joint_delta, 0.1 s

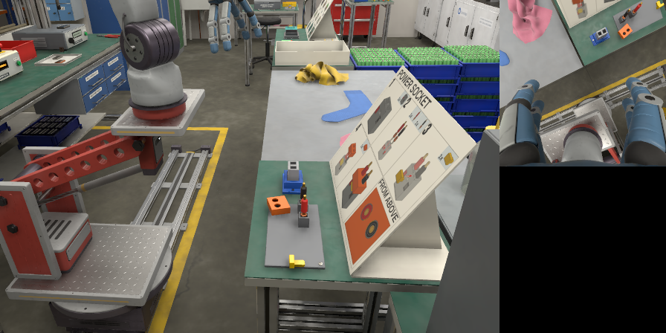R joints 28 -22 137 3 51 85, 549 -132 318, 22 -8 -97, -41 -91 -2, 126, tips 18 -74 147, 18 74 147, -18 74 147, -18 -74 147. Torso joints 401. Camera 673 -1120 517, -9 87 -49, 100 9 -2

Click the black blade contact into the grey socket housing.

R501501502500497499500 T498
